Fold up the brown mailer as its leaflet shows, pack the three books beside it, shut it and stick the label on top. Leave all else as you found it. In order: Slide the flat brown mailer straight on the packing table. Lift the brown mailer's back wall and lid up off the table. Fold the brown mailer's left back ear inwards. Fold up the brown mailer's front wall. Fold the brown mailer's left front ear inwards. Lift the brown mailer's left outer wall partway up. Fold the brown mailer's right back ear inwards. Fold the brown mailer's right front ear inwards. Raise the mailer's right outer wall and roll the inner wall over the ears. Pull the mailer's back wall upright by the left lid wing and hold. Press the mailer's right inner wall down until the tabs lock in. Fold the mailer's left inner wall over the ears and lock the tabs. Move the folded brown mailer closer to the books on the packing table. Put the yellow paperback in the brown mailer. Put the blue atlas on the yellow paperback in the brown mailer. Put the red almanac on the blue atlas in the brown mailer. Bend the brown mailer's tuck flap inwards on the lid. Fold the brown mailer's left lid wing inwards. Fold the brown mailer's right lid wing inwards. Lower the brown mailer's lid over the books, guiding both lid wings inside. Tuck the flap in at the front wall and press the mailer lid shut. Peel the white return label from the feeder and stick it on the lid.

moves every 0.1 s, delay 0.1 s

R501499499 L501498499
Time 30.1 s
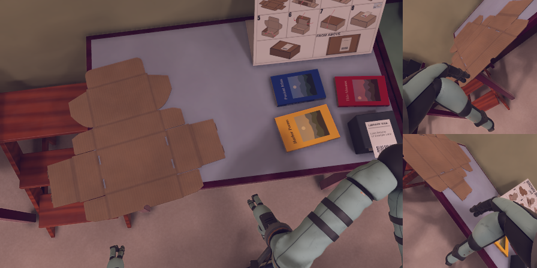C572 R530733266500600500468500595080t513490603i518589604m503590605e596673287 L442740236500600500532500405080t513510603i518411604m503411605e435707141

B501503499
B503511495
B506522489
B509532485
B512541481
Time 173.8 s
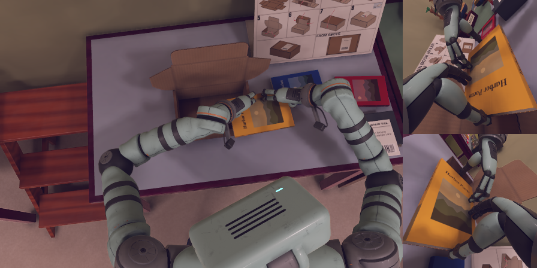C572 R547742353488597523405482526071t512497605i517581605m503581605e617737288 L519741348503596526421518442071t512504604i518419605m504420605e435724300

R453497501501503500500t505512501 L456498505499502500500
R453497501501503501500 L456498504500502500500t505488501
R453498500500503501500t505512501 L456498504500502500500
R454498501500503501500t505512501 L458498505500502500500t505488501
R464501509t505513501 L468502511500502500500
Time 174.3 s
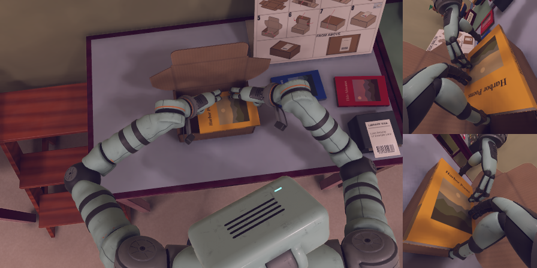C572 R525742355490597524406483530071t512497604i517581605m503581605e600737297 L497742351504597526418518445071t512503604i518419605m504420605e415720289

R476505516e473499507 L480506518t506487501
R488505512500501501500 L492504514
L500500505
L503497499t506487502
hold
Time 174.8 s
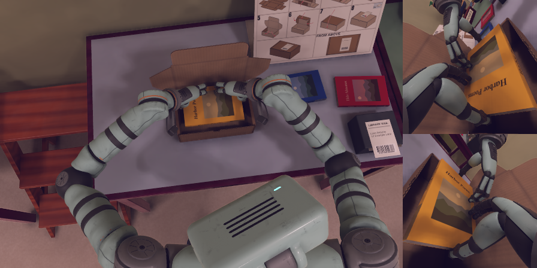C572 R514744360490597524407483532071t512497604i517581605m503581605e590736300 L486744357504597525417517447070t512503604i518419605m504420605e411719286

Lt506486502
hold
R499502499t506513501 L503502499
R499512499 L504512499
R500522499 L505522499t505486501
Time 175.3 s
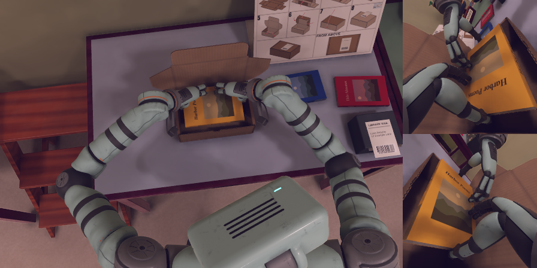C572 R515745360490597524407482532071t512497604i517581605m503581605e590737300 L486745357504597526417517447070t513502605i518419605m504420605e411719286

R499527499t506514501 L504528499
R499529499 L504529499
R498530498 L503529499
R498527498 L503527498t506487500
R498519498 L503520498
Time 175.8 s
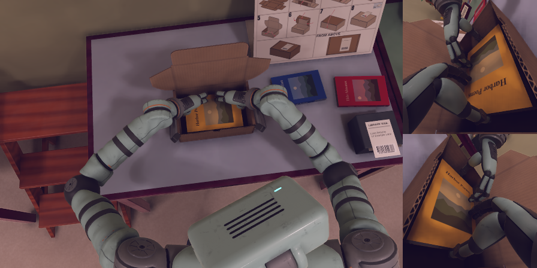C572 R515761360490597524407482532071t512497604i517581605m503581605e590743294 L486760357504597526417517447070t512502605i518419605m504420605e413727283

R498511498t506515501 L503512498
R498504498
R498500498
L503498499
hold
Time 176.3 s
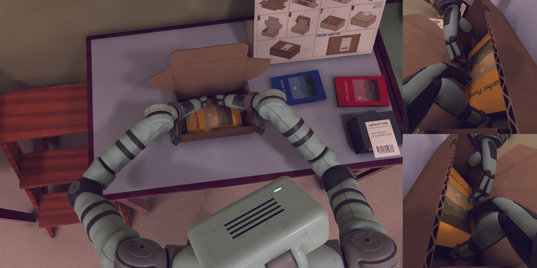C572 R515767360490597524407482532070t513498604i518581605m503581605e590745292 L486767357504597526417517447070t513502604i518419605m504420605e414730281

Rt506511502i500503500m500503500 Lt506489502i500497500m500497500
R499497499t506506503i500507500m500507500 L502497499t506494503i500495500m500493500
R500497499t506505502 L501497499t506495503
R501498499t506505502 L500497499t505495502i500496500
R501498499t505505501 L500498499t504496501
Rt504503501 Lt503497501
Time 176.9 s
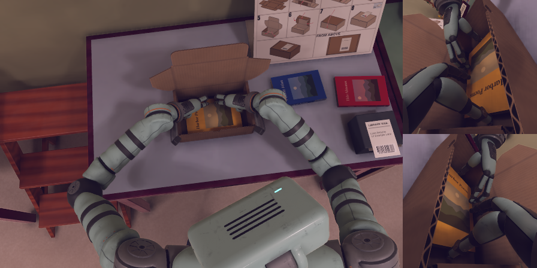C572 R515767360490597524407482532078t514496605i518587605m503587605e590745292 L486767357504597526417518447077t514504605i518414605m504414605e414730281

R500499499 Lt503498500
Rt503501500 Lt502499500
Rt502500500 Lt502499500
Rt502497499i500502499m500502500 Lt502502500i500497499m500497500
R502498499t501496499 L500498498t501503499
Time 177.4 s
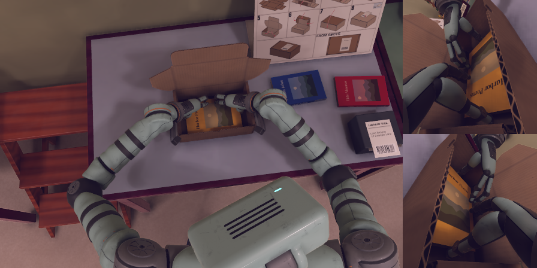C572 R515767360490597524407482532079t515496605i518588605m503588605e590745292 L486767357504597526417518447078t515505605i518414605m504413605e414730281

Rt500496499i500501500 L499497498t500504499i500497499
R502497499t498496499 Lt498504499
Rt497497499 Lt497503499
hold
hold
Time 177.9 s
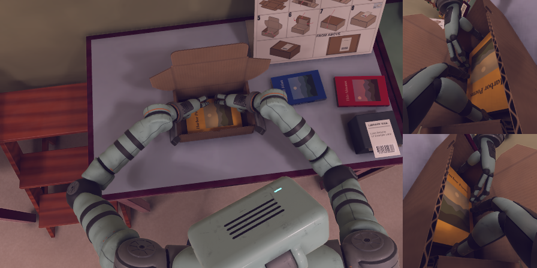C572 R516766360490597524407482532080t515491604i518589604m503589605e591745292 L485766357504597526417518447080t514509604i518411604m504410605e414730281

Lt499501500
hold
R502499499
Rt499499500 L502498499
hold
R501498499
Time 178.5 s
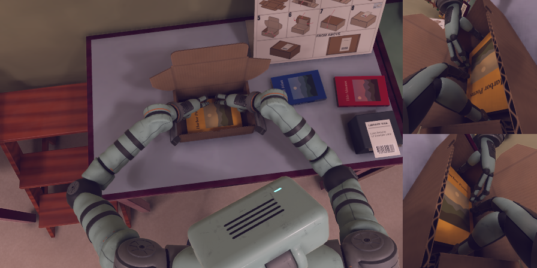C572 R516767360490597524407482532080t514490604i518589604m503589605e591745292 L486766357504597526417518446080t513510603i518411604m504410605e414730281

L500499499
Rt499502501i500499500m500499500 Lt499498500i500501500m500501500
Rt499505501 L500498499t500497501
R500497499t500510502i500496501m500498500 L501497499t500487503i500508502m500505500
R500491499t500519504i500490503m500494501 L501491499t500477504i500514504m500509501
R501483499t500499500i500500501m500498500 L501483499t500501500i500501501m500503500
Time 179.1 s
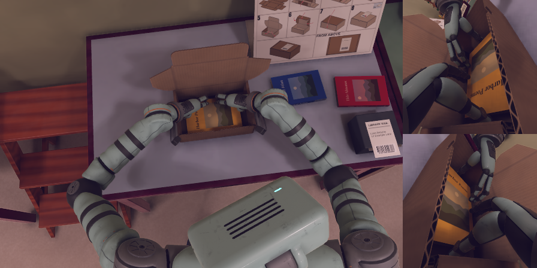C572 R516766360490597524407482532080t512494604i518587605m503588605e591745292 L486766357504597526417518447080t513506605i518413605m504412605e414730281

R501473498i500501500m500499500e499493507 L501473498t500508498
R500464497 L501464497
R500460497 L501460497
R500460497 L501459498t500502499
R500471498 L501470499
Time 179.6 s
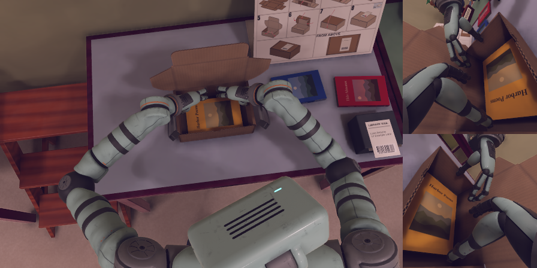C572 R516749360490597524407482532080t512493604i518585606m503586605e591740297 L486749356504596526417518447079t513507604i518416606m504415605e411722284

R501487499 L501487499
hold
hold
R517497492497507500500t500499500i500502500m500501500 L493495490495494500500e496498496
R534496485493514499500t501493497i500507497m500507498 L485492481491489500500
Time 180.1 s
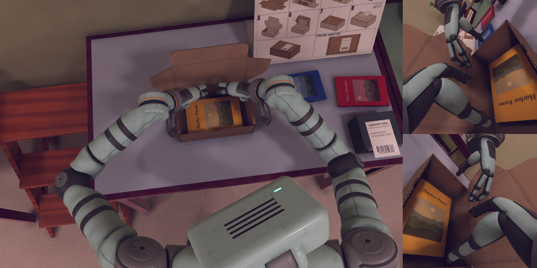C572 R517744359490597523408482534080t512493604i518585605m503586605e592737300 L485744355504597524418517445079t513507604i518416606m504415605e410718286

R541496482492516499500t500488494i500512493m500513494 L483490477489487500500
R541497482492516499500t501485492i500517491m500513493e528503488 L482490477489487500500
R541497483492516499500t499484490i500519487m500517489e527501488 L481491479489487500500
R540497484491516499500t498487490i500515489e528497488 L482492481489488500500
R539498488492516499500m500510493e526495489 L490494487493492500500
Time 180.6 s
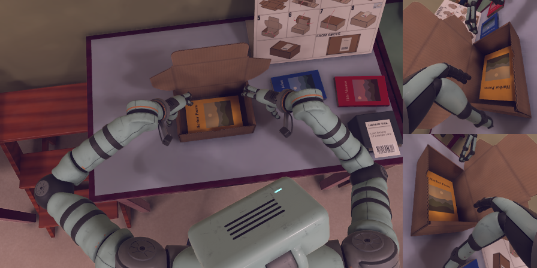C572 R539743350497599511422490562080t512475595i518604595m503604596e607738293 L475739343501600505435504425079t513507604i518416606m504415605e402710280

R538500494493517499500
R535504506494517499500t501498498
R531507517496517499500t502499499 L500498500
R527510527498518500500
R525512534500518500500
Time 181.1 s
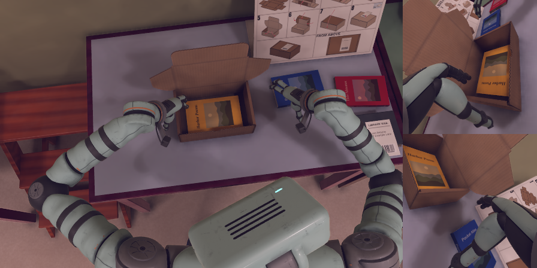C572 R558745353499600501446499584080t512469589i518610590m503611591e619735288 L473739341501600501438501421079t513507604i518416606m504415605e400707279

R524513537501518499500e489503505
R524513538501518499500e486502508
R523513538501518500500
R521513536501517500500
R513507522501510499500
